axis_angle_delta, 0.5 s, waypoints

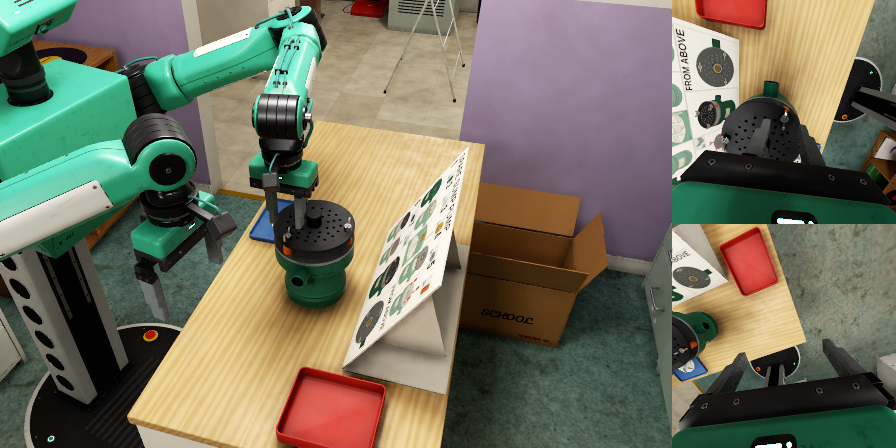R 585 -218 319, 1 0 -100, 0 -100 0, 110. L 572 61 229, 0 1 -100, -99 -15 0, 40. Base. Camera 1014 -631 873, -34 70 -63, 90 45 1

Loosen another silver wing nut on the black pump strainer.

right position: 0.0 -0.1 0.0; rotation: -0.56 0.83 -0.02 0.4
left position: 0.0 0.0 -3.6; rotation: 0.02 -0.01 -1.00 14.0
base: 0.0 0.0 0.0
